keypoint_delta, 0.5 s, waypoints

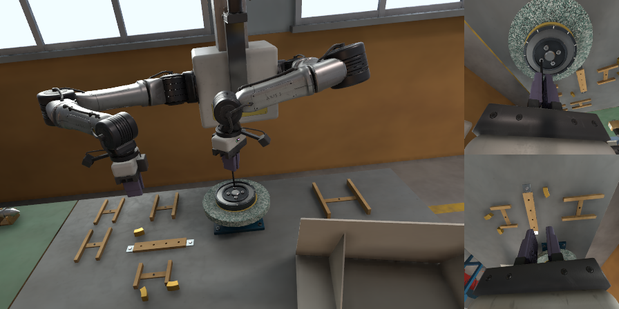R -302 446 640, 0 100 0, -14 0 99, 19. L -42 440 715, -3 100 2, -54 0 -84, 5. Base. Camera 627, -4 49 87, 100 9 0

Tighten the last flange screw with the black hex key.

R500500501 L500507499500499527513499480 B500500500
